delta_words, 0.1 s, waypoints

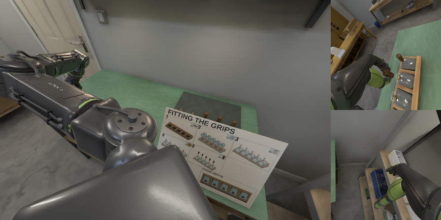R 521 110 -58, 0 100 0, 91 0 41, 96, tips 15 -12 123, 21 106 124, 4 106 125, -13 107 122, -28 104 102. L -489 433 526, 1 100 0, 95 -1 30, 12, tips 15 -32 124, 25 -61 126, 6 -59 125, -10 -43 56, -22 -42 51. Base. Head 66 46. Camera 615, 0 72 69, 100 0 0

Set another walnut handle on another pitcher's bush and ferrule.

R right 0 L left 2 down 4 away 1 tipaway 0 close 12t502488496i498508497m500504498r499500500l501501501 B500500500 E499500
